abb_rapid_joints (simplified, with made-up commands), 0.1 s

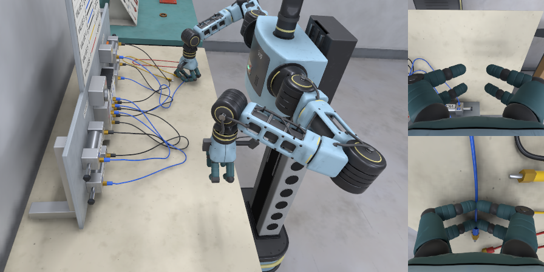R joints 96 105 -124 126 71 -68 60, 289 -411 -7, 0 0 -100, 83 -56 0, 0, tips 19 -6 109, 19 8 109, -19 7 109, -19 -7 109. L joints 94 105 -81 136 99 -100 -58, 294 374 191, 0 0 -100, 1 100 0, 28, tips 19 22 109, 19 -22 109, -19 -22 109, -19 22 109. Torso joints 686. Base. Camera 475 963 842, -17 -74 -65, -99 13 11
T_ROB_R: MoveAbsJ [95.9,104.8,-124.1,126.1,70.9,-68.2,59.6], v10, fine, tool0;
T_ROB_R: g_MoveTo 0.0;
T_ROB_R: Set_thumb [18.6,-6.4,109.4];
T_ROB_R: Set_index [18.6,7.8,109.4];
T_ROB_R: Set_middle [-18.6,7.4,109.4];
T_ROB_R: Set_ring [-18.6,-7.4,109.4];
T_ROB_L: MoveAbsJ [94.2,104.9,-80.7,136.4,98.9,-100.0,-58.4], v10, fine, tool0;
T_ROB_L: g_MoveTo 28.2;
T_ROB_L: Set_thumb [18.6,22.2,108.7];
T_ROB_L: Set_index [18.6,-22.2,109.2];
T_ROB_L: Set_middle [-18.6,-22.1,109.0];
T_ROB_L: Set_ring [-18.6,22.4,109.3];
Set_torso [685.7];
Set_base [0.0,0.0,0.0];

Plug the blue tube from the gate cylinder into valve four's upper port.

T_ROB_R: MoveAbsJ [95.7,104.3,-124.6,125.6,70.8,-67.5,59.6], v20, fine, tool0;
T_ROB_R: Set_thumb [18.6,-0.2,104.6];
T_ROB_R: Set_index [18.6,-2.2,102.6];
T_ROB_R: Set_middle [-18.6,-2.6,102.6];
T_ROB_R: Set_ring [-18.6,2.6,102.6];
T_ROB_L: MoveAbsJ [94.2,104.6,-80.6,136.4,99.0,-100.1,-58.2], v20, fine, tool0;
T_ROB_L: g_MoveTo 28.1;
T_ROB_L: Set_thumb [18.6,21.9,109.0];
T_ROB_L: Set_index [18.6,-22.5,108.9];
T_ROB_L: Set_middle [-18.6,-22.0,109.0];
T_ROB_L: Set_ring [-18.6,22.3,109.3];
